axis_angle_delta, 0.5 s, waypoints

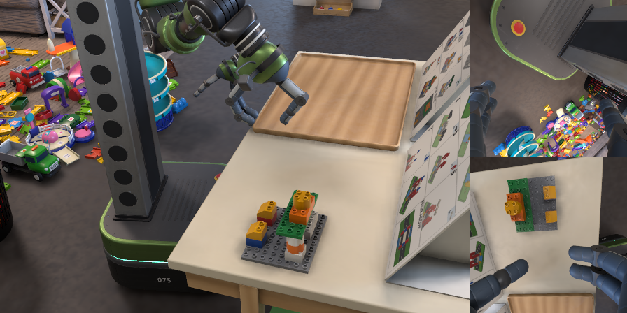R 418 -649 964, 6 -3 -100, -98 21 -7, 45, tips 0 -31 129, 12 30 131, -12 31 130. L 142 211 557, -50 -10 -86, -74 -47 48, 126, tips 0 75 145, 12 -74 147, -12 -74 147. Base. Camera 505 -1519 1478, -14 82 -56, 99 13 -6

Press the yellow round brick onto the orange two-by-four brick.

right position: -0.4 0.5 0.3; rotation: 0.84 0.53 0.11 0.5; gripper: 4.5; thumb: 0.0 0.1 0.0; index: 0.0 0.0 0.0; middle: 0.0 0.0 0.1
left position: 0.1 0.0 0.0; rotation: -0.23 -0.51 -0.83 0.8
base: 0.0 -0.1 0.0
